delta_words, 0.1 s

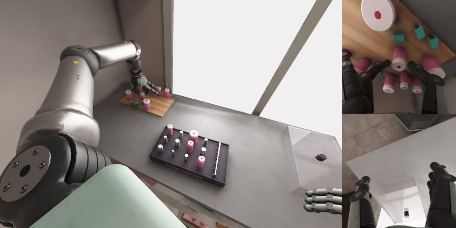R 451 439 58, 0 100 0, -76 0 65, 126, tips 0 -75 145, 23 74 147, 0 74 147, -23 74 147. L -193 519 744, 0 98 21, -100 2 -9, 37, tips 0 29 145, 23 -103 129, 0 -26 147, -23 -101 131. Base. Head 40 44. Camera 588, 0 69 72, 100 0 0

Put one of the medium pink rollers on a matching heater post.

R right 0 tipaway 0 L right 1 down 1 near 1 tipaway 0 close 7t500496500i500500500m500505500r500498498 B500500500
